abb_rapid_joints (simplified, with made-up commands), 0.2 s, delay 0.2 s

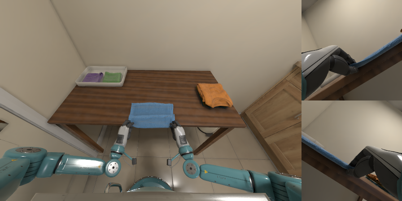R joints 23 40 -82 105 -80 -68 122, 428 -122 811, 80 21 -56, 57 0 82, 4, tips 12 36 125, 17 54 126, 4 55 126. L joints 42 38 -106 104 -69 -83 125, 432 115 812, 80 -20 -56, -57 -1 -82, 2, tips 16 -38 125, 24 -55 127, 4 -56 126. Torso joints 301. Base. Head 0 49. Camera 148 0 1353, 66 0 -75, 0 -100 0
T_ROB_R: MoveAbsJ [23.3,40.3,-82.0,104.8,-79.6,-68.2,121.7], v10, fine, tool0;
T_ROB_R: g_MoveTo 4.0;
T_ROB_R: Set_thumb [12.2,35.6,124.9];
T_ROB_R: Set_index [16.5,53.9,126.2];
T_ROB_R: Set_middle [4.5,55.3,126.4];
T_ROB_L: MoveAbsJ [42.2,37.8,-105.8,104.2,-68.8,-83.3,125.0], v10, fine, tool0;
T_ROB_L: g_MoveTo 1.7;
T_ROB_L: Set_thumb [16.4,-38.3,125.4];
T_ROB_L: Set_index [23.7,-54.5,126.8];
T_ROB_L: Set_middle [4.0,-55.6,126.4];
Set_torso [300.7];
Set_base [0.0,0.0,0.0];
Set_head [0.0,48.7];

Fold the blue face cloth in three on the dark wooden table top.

T_ROB_R: MoveAbsJ [27.5,45.0,-79.4,118.5,-58.4,-64.6,107.9], v300, fine, tool0;
T_ROB_R: g_MoveTo 0.0;
T_ROB_R: Set_thumb [16.9,59.2,115.7];
T_ROB_R: Set_index [19.6,35.5,118.7];
T_ROB_R: Set_middle [4.8,45.5,121.7];
T_ROB_L: MoveAbsJ [47.5,43.3,-102.4,118.0,-52.2,-77.5,115.7], v300, fine, tool0;
T_ROB_L: g_MoveTo 0.0;
T_ROB_L: Set_thumb [17.7,-62.4,115.6];
T_ROB_L: Set_index [19.9,-37.2,119.8];
T_ROB_L: Set_middle [4.7,-46.2,122.3];
Set_base [0.2,0.0,0.0];
Set_head [0.1,48.7];
